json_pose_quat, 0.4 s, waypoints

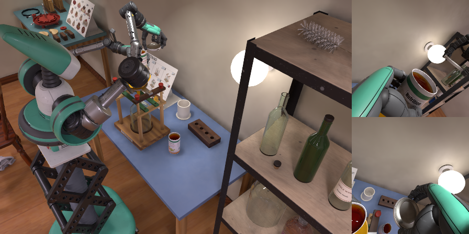R 519 -18 1337, 0 -3 -100, 94 -33 1, 64, tips 15 8 124, 23 87 125, 6 87 125, -10 43 56, -22 42 51. L 498 88 1217, -18 -95 -24, -98 19 -2, 58, tips 16 -14 124, 20 -88 127, 4 -87 126, -13 -86 121, -28 -86 110. Base. Camera -212 -1130 2045, 46 59 -66, 79 -61 1
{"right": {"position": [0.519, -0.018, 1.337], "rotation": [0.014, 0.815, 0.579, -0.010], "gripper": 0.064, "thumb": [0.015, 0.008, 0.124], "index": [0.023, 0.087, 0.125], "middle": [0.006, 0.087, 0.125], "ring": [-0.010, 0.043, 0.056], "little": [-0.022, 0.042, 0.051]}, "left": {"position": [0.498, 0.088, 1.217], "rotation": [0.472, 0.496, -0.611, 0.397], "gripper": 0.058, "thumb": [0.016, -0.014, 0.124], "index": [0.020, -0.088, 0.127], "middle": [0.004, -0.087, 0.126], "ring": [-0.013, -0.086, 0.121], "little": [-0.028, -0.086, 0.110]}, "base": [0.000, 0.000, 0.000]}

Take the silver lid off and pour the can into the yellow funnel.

{"right": {"position": [0.518, -0.018, 1.337], "gripper": 0.049, "thumb": [0.016, 0.021, 0.123], "index": [0.023, 0.080, 0.125], "middle": [0.006, 0.081, 0.124], "ring": [-0.010, 0.042, 0.056]}, "left": {"position": [0.492, 0.108, 1.212], "rotation": [0.480, 0.471, -0.637, 0.377], "gripper": 0.043, "thumb": [0.017, -0.042, 0.118], "index": [0.021, -0.082, 0.128], "middle": [0.005, -0.071, 0.123], "ring": [-0.013, -0.083, 0.121]}}
